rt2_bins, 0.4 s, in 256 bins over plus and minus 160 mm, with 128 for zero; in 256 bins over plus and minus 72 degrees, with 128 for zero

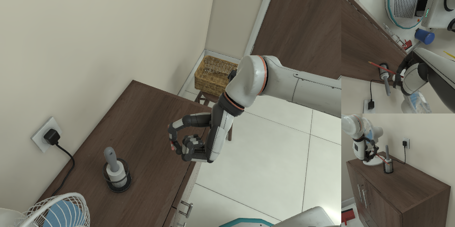R 458 325 222, 34 85 -40, -59 -14 -80, 0, tips 25 56 155, 26 76 156, 9 63 91, -14 60 82, -31 58 74. Camera 150 459 797, 56 -24 -80, -35 -93 3

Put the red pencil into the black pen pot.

0 109 179 147 153 168 109 254 128 128 128 128 128 128 128 128 128 128 128 128 128 128 128
